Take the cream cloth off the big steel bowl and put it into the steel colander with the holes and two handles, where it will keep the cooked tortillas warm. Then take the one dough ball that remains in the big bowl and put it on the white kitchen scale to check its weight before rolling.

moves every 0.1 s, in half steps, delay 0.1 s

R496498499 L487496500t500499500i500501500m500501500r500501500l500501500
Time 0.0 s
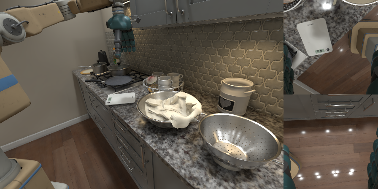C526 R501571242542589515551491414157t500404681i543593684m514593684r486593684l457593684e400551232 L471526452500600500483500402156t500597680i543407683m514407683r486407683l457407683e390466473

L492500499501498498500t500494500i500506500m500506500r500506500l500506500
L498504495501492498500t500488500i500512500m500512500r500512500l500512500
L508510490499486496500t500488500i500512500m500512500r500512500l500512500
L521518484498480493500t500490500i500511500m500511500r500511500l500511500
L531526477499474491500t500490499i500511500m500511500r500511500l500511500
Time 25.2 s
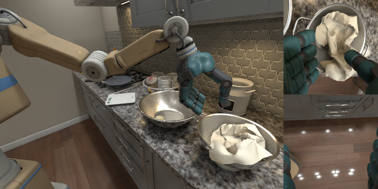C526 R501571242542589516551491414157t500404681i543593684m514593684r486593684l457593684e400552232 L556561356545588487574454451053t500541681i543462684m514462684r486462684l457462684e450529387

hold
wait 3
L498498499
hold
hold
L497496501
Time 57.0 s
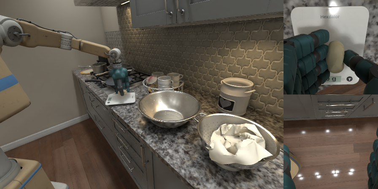C526 R501571242542590515551491414157t500404681i543593684m514593684r486593684l457593684e400551232 L455603481505600498505498400022t500535680i543487683m514487683r486487683l457487683e373509477

L497520503
L497514497
L497510497
L496504499
hold
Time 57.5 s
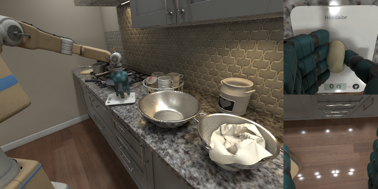C526 R501571242542590515551491414157t500404681i543593684m514593684r486593684l457593684e400551232 L455608482505600499504498400022t500535680i543487683m514487683r486487683l457487683e373515475

hold
hold
Lt500499500i500499500m500499500r500499500l500499500
Lt500504500i500487501m500487501r500487501l500487501
Lt500510501i500478501m500478501r500478501l500478501
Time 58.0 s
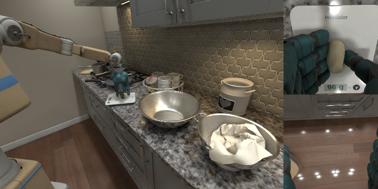C526 R501571242542590515551491414157t500404681i543593684m514593684r486593684l457593684e400551232 L455608482505600499505498400025t500535680i543484684m514484684r486484684l457484684e373515475

Lt500511500i500473500m500473500r500473500l500473500
Lt500509500i500482499m500482499r500482499l500482499
Li500489499m500489499r500489499l500489499
hold
Li500498500m500498500r500498500l500498500
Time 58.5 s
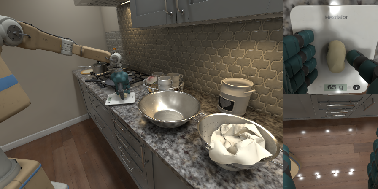C526 R501571242542590515551491414157t500404681i543593684m514593684r486593684l457593684e400551232 L455608482505600499505498400061t500545680i543458684m514458684r486458684l457458684e373515475

hold
hold
L498484499t500506500i500495500m500495500r500495500l500495500
L498470499t500509500i500492500m500492500r500492500l500492500
L496460499
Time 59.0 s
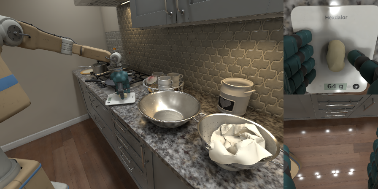C526 R501571242542590515551491414157t500404681i543593684m514593684r486593684l457593684e400551232 L455605482505600499505499400070t500549680i543453684m514453684r486453684l457453684e373512476

L496454499
L498442499
L502430494
L514428467
L528436440501502498500
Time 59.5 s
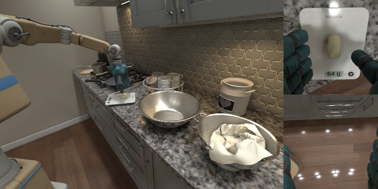C526 R501571242542590515551491414157t500404681i543593684m514593684r486593684l457593684e400551232 L458589477505600499504499400079t500554680i543449684m514449684r486449684l457449684e376494479

L538450422505506491500
L541464415510508484500
L542470411513510481500
L541472413514510479500
L536476422511510481500
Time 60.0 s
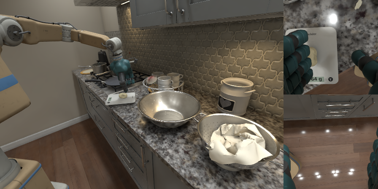C526 R501571242542590515551491414157t500404681i543593684m514593684r486593684l457593684e400551232 L469581456518598508498508400079t500554680i543449684m514449684r486449684l457449684e380499478

L530480432508508484500
L522484450507506487500
L513488469505504493500
L503492484501502496500
hold
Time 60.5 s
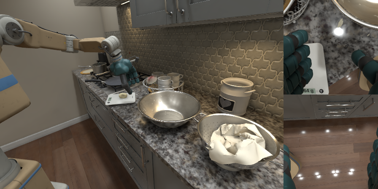C526 R501571242542590515551491414157t500404681i543593684m514593684r486593684l457593684e400551232 L476578445528595512494515401079t500554680i543449684m514449684r486449684l457449684e383513475

L496496501
hold
hold
hold
hold
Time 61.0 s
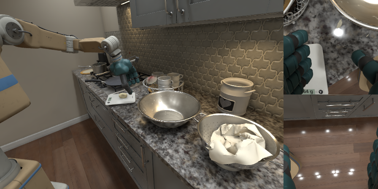C526 R501571242542590515551491414157t500404681i543593684m514593684r486593684l457593684e400551232 L476578445528595512494514401079t500554680i543449684m514449684r486449684l457449684e383513475

hold
hold
hold
hold
hold
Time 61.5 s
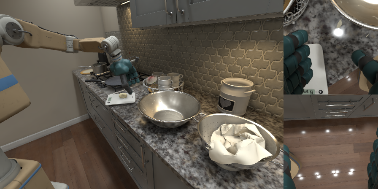C526 R501571242542590515551491414157t500404681i543593684m514593684r486593684l457593684e400551232 L476578445528595512494514401079t500554680i543449684m514449684r486449684l457449684e383513475

done
